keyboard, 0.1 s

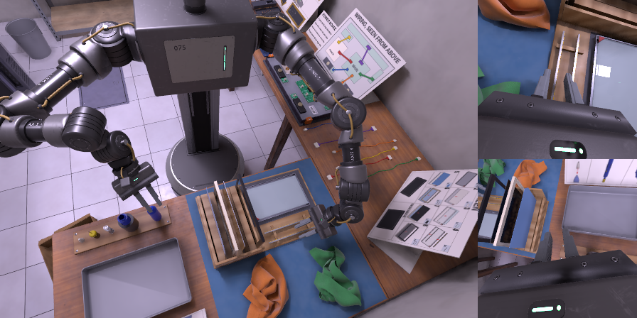R -194 733 224, 42 76 -49, -76 0 -65, 22. L 308 925 196, -61 76 -20, -32 0 95, 28. Base. Camera 977, 7 88 47, 100 -8 0

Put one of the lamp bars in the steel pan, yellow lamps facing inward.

L> a3 f4 s1
